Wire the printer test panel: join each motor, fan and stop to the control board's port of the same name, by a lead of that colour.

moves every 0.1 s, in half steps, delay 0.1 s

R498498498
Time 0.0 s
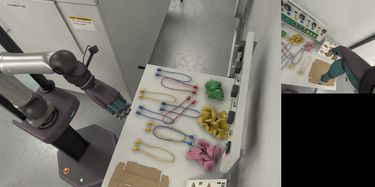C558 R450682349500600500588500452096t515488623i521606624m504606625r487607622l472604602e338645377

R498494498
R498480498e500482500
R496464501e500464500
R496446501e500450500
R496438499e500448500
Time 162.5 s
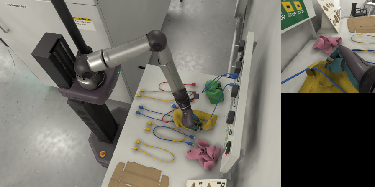C558 R539812372566571474463500407000t514539625i516553626m507545563r490543556l478542551e488696432

hold
hold
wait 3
R496498494500502500500
R496498490500504500500
R497498488500506500500
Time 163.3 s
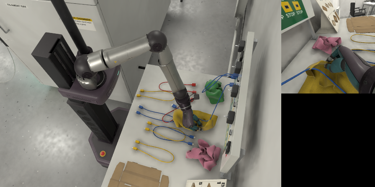C558 R539812372565571473462500407000t514539625i516553626m507545563r490543556l478542551e488696431

R497498488500506500500
R497498488500506500500
R497498488500506500500
R497498488500506500500
R494500490
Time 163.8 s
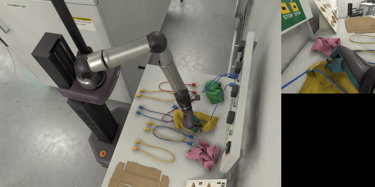C558 R539811370564571471458500409000t514539625i516553626m507545563r490543556l478542551e489696430

R494500492
R494500494500502500500
hold
hold
hold
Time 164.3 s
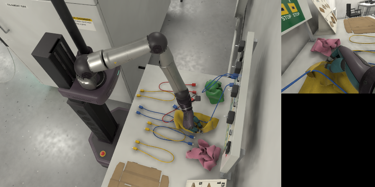C558 R539811369564571469457500410000t514539625i516553626m507545563r490543556l478542551e489696429

R500492510500494500500t505531486
R505482522500486500500
R509474532500480500500e490480534
R511470533500478500500
R513466527500482500500
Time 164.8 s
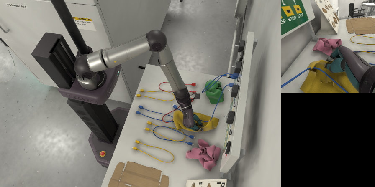C558 R540809373566571475464500407000t514539625i516553626m507545563r490543556l478542551e487693434

R513462521500488500500
R515460515500492500500
R515460513500494500500
R515462513500494500500
R513464513
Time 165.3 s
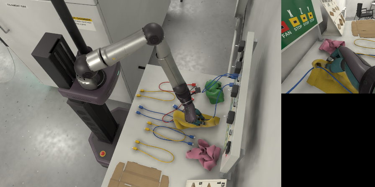C558 R544801377568571480472499404000t514539625i516553626m507545563r490543556l478542551e485686435

R510474508500496498500
R504484504
hold
hold
hold
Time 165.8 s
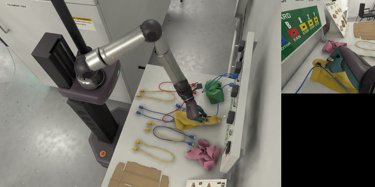C558 R546797379569570482475500403000t514539625i516553626m507545563r490543556l478542551e484683436

hold
R500504502500488500500
R502512508500476500500
R501518512500466502500
R501518514502464500500
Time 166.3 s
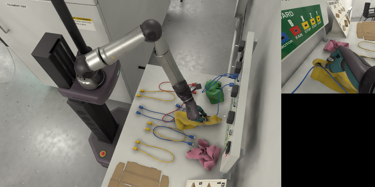C558 R547798381570571489485499401000t514539625i516553626m507545563r490543556l478542551e484684437

R499518514502462500500
R499518512502462500500
R501518514500462500500
R503518514500462500500
R503518516502462500500
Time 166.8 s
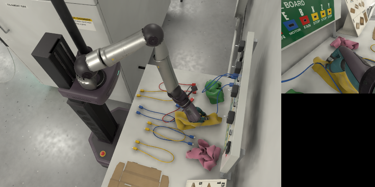C558 R547803385570571509513500401000t514539625i516553626m507545563r490543556l478542551e486686429

R503518516502462500500e508512450
R509520520502462500500
R515522527500462498500
R519524531500462498500
R519524533500460500500
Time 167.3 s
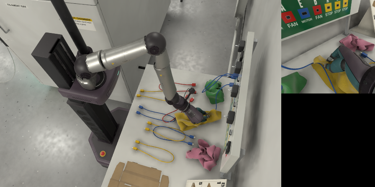C558 R550808391564571530543500410000t514539625i516553626m507545563r490543556l478542551e488689420

R521522531502460500500
R521524533502460500500
R521524533502460498500
R521522531500464498500
R513516521500474500500
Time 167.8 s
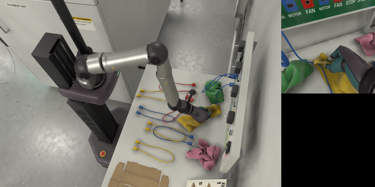C558 R555813398553571546565500424000t514539625i516553626m507545563r490543556l478542551e489695411

hold
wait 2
R498500500
Ri506470485
Rt503520491i503481491m500500502r500499502l500499501
Rt502499498i501502498m500499506r500499503l500499503
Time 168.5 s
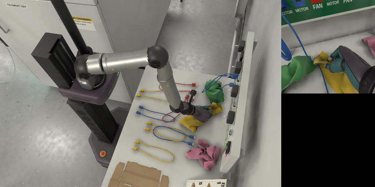C558 R555814400550571549570500429000t515539625i519554626m507545564r490542557l478541552e489695410

Rt500484499i497520500m500497509r500498508l501497506
Rt499481500i496520499m499499509r500499506l501498507
Rt500483501i497517500r500499504l501499506
Rt500493500i499505499m500501502r500500504l500500505
Rt500499500i499500500m500501501r500500505
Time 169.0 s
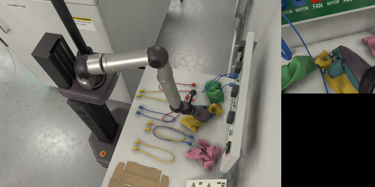C558 R555814400550571549570501428023t515520624i515574625m506543574r490541565l479539561e489696410

Ri500499500r500500505
hold
R496494498r500499502
R486470489e494474500
R473444481l500500499e486446495
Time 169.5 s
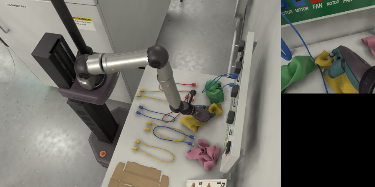C558 R555813400550571549570501428023t515521624i515573625m506544574r490540569l479539562e489694410

R449436472500508498500r500500498l500500498e482436497
R429444469500516500500r500501497e482440501
R415456468500520500500e484450503
R413458468502522500500e484454503
R413462468502522500500r500500499
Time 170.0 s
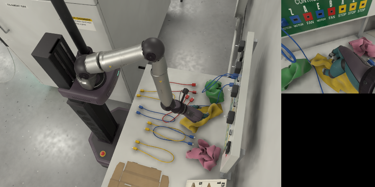C558 R541801393555571544562501421023t515521624i515573625m506544574r490541567l479539560e485682410

R419464470500520500500
R441474477500514500500
R467484487500508500500
R486494493
hold
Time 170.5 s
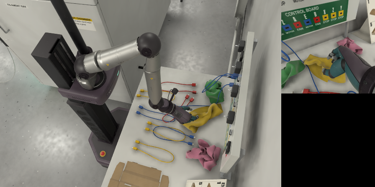C558 R530796389559571538553501415023t515521624i515573625m506544574r490540566l479539560e483676410

hold
hold
R492504498500514498500t500493500i500507500
R488510497500528498500
R484516497500538500500t500494500
R482518495500540500500
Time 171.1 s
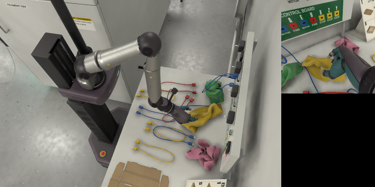C558 R529798388564571530542501409032t515515624i515580625m506544575r490540566l479539560e483677413

R482518495500540500500
R482516493498540500500
R484516495498540500500e506518550
R484516495500540500500e504518550
R484516495500540500500e504518546
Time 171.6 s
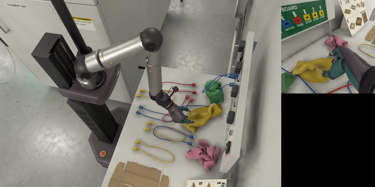C558 R526802386570571510514500401033t515514624i515580625m506544575r490540566l479539560e485681423

R484516495500540500500
R484516495500542500500
R484520495500540500500
R488534495500528500500
R492552498
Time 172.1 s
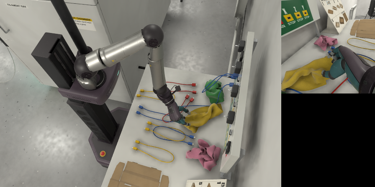C558 R523806384570571489485500401033t515514624i515580625m506544575r490540566l479539560e486685429

R496554498
R498544498
R498526498
R498516498
hold
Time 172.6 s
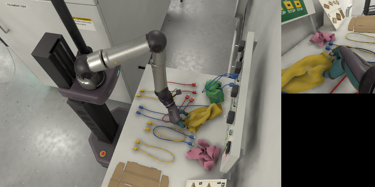C558 R523815384570571488483500401033t515514624i515580625m506544575r490540566l479539560e488694429

hold
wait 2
Rt499506500i499495500
hold
hold
Rt499504500i500495500
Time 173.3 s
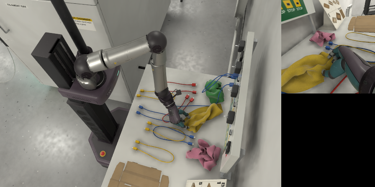C558 R523815384570571488483500401027t516518624i515577625m506544575r490540566l479539560e488694429

Rt499504500i500495500
Ri500495500
Rt499504500i500495500
Rt499504500i500495500
R502490498t499505500i499495500
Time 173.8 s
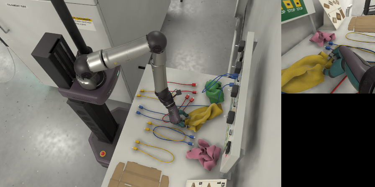C558 R523815384570571488483500401020t516522625i516571625m506544575r490540566l479539560e488694429

R510470496t499505500i499495500
R522454491t500505500i500495500
R533448485500502500500t500505500i501494500
R541452482500504498500t500505500i501494500
R545454482500506498500t499505500i500494500
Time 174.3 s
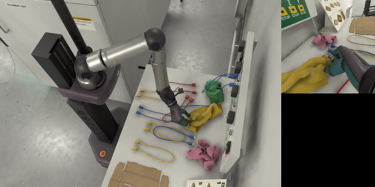C558 R527808383570571488483500402009t515529625i516563626m506544575r490540566l479539560e487687428

R547462480500506500500t499505500i500494500
R549472476500506500500t500505500i501494500
R551484472500506500500t500506500i501494500
R553490470500506500500t500506500i500494500
R553490470500506500500t500506499i500495499
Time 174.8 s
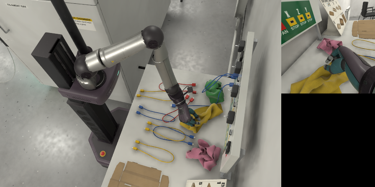C558 R538802378569571484478500402000t515537625i516554626m506544575r490540566l479539560e486684425

R553490470500506500500t501506498i501493498
R551500470500506500500t502516494i503484494m500500497r500500498l500501498
R545518468500508500500t502519493i503483493r500500497l501500497
R542536466500508500500t502522492i503480491m500500497r500500497l501500497
R542544466500508498500t502516495i501487495m500500497r500500497l501500497
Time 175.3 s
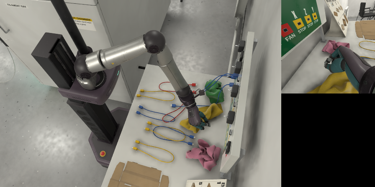C558 R551804370568571480472500404000t514541624i518549625m506544572r490540564l479539557e488689420

R531548471500506498500t502511497i501492497m500500497r500500497e515564483
R517550481t501505499i498498499m500500499r500501499l500501499e512562491
R504542490t501510497i497493497m500500501r500500501l500500501e508546498
R498524494t503526488i503475487m500500499r500501499l500501500
Rt504529486i505472485m500500497r500500497l500501498
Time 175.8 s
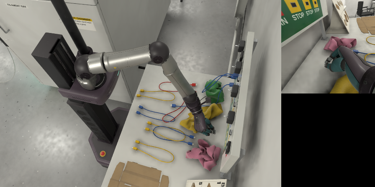C558 R555813366568570479470500405000t513542624i517551625m506544570r490541562l479540556e490700418

Rt505529486i506472485
R496500500m500500497r499500497l500501498
Rt507527487m500500497l500501498
Rm500500497r500501498
Ri505473486
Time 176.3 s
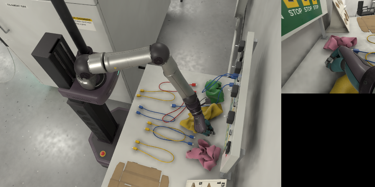C558 R555814366568570479470500405000t510544624i517550625m506544565r490541558l478541552e490701418

Rt506516493i503483492m500500501r500500501l501499501
Rt505496499i500503499m500500506r500499504l501498503
Rt504482501i498515500m500500509r500499508l501498506
Rt503482501i498518500m500499508
Ri498515501m500500505l500500504
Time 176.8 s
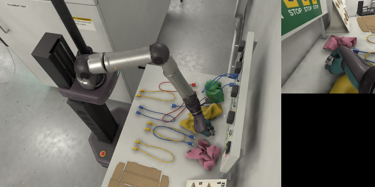C558 R555814366568570479470500405011t515528624i516565625m506543573r490540565l479539558e490701418

Rr500500502l500500502
hold
hold
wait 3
R496494500
R488470505
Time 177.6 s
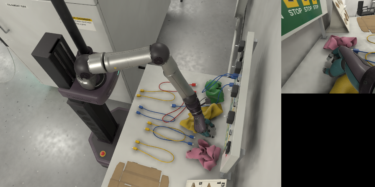C558 R555814366568570479470500405017t515524625i515569626m506544574r490540566l479539559e490700418

R477442515
R457420532
R440416545
R427418555
R425420557
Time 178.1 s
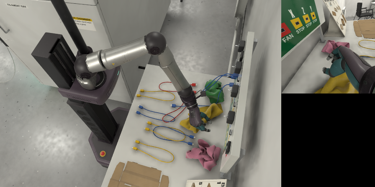C558 R546799373568570479470500405017t515524625i515569626m506544574r490540566l479539559e486683423

R425422557
R432426553
R450446538
R471470521
hold
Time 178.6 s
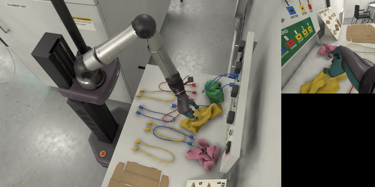C558 R533785383568570479470500405017t515524625i515569626m506544574r490540566l479539559e478668429

R496496502
hold
hold
hold
R486534495500486500500t500495500i500505500
R474572493500472500500t500486500i500514500
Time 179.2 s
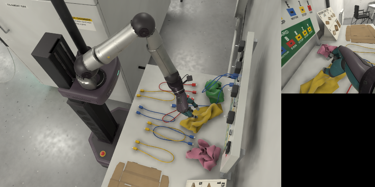C558 R533785384568570479470500405017t515524625i515569626m506544574r490540566l479539559e478668429

R464600490500462502500
R466604492500460502500t500492500
R476596497502472502500
R490586498502484500500
R500570498
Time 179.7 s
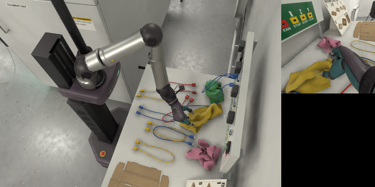C558 R528805383570571495494500400037t515511625i515583626m506544574r490540566l479539559e487686426

R500556498
R498534498e508536504
hold
hold
hold
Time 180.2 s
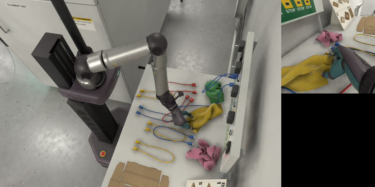C558 R528815383571571497495500400037t516511625i516583626m506544574r490540566l479539559e489694426

hold
Rt499505500i499496500
hold
Rt499505500i499496500
Rt499504500i500495500
Ri500495500
Rt498504500i500494500
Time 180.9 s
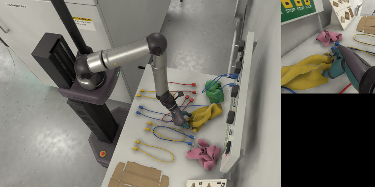C558 R528815383570571497495500400029t517516625i515576626m506544574r490540566l479539559e489694426

Rt498504500i500494500
Rt498505500i500494500
R500496498t499506499i500493499
R500490496t499506499i500493499
R511486488500498500500t499506500i500494500
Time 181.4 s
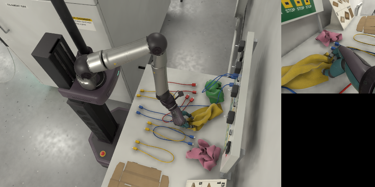C558 R528815383570571497495500400020t516521625i515568625m506544574r490540566l479539559e489694426

R525484475500492500500t499504500
R546488464500484500500t499504500i500496500
R560492455500478500500t499505500i500494500
R570496453500474500500t500505500
R572500453500472500500t500505500i500495500
